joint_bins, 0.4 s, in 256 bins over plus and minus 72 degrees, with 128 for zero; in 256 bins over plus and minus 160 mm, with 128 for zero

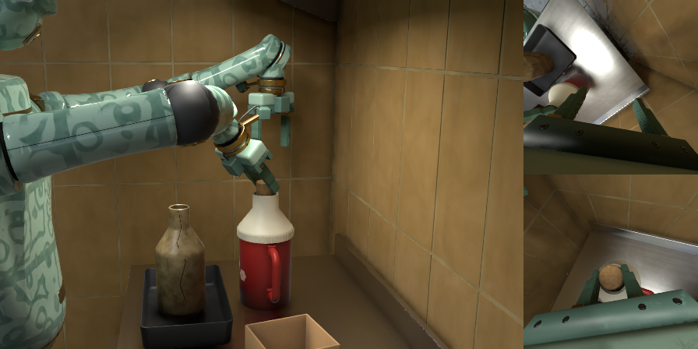R joints 107 -2 -99 81 -133 71 45, 552 143 260, 57 32 -76, 49 -87 0, 37. L joints 99 30 -63 51 135 -149 -158, 602 318 318, 0 0 -100, 84 54 0, 83. Torso joints 363. Base. Camera 303 -997 534, 20 96 -21, 98 -20 1

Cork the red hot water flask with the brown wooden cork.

128 128 128 128 128 128 128 129 128 128 128 128 128 128 128 192 128 128 128 128
